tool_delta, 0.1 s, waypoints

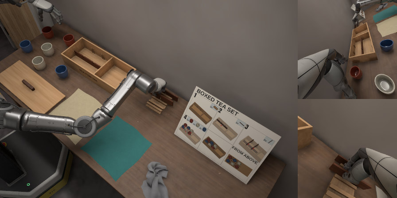R 20 1244 886, 0 100 0, 61 0 79, 1, tips 17 40 134, 26 57 136, 7 58 135, -11 45 61. L -618 1097 1326, 0 100 0, -99 0 15, 104, tips 9 10 133, 25 -112 135, 6 -113 135, -11 -113 131. Base. Camera 1300, -2 83 56, 100 2 0

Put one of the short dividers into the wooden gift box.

R500500487501501499499t501513495i498492497m499495497r500499500 L499500500500500500500
